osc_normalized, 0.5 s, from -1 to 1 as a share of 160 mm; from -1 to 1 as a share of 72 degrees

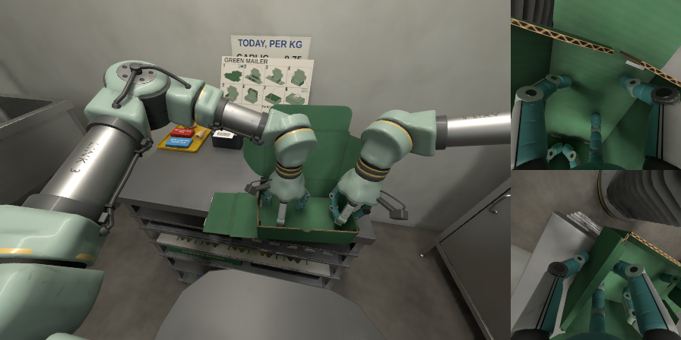R 434 -148 882, -8 9 -99, -12 99 10, 16, tips 0 -22 153, 7 10 145, -8 10 144. L 435 5 867, -1 -1 -100, 53 85 -1, 79, tips 0 48 146, 42 -23 146, -41 -23 146. Base. Head 11 41. Camera 106 16 1304, 73 15 -66, 20 -98 0

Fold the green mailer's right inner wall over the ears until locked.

[-0.001, 0.005, -0.051, -0.099, -0.011, 0.008, 0.31, 0.000, -0.022, -0.035, 0.137, 0.043, 0.006, -0.148, 0.050, 0.014, 0.000, 0.004, 0.000, 0.000, 0.000, 0.000, -0.08, 0.000, 0.007, 0.002, -0.009, -0.008, -0.001, 0.000, 0.000, 0.000, 0.000, 0.000, 0.000, 0.000, 0.000]
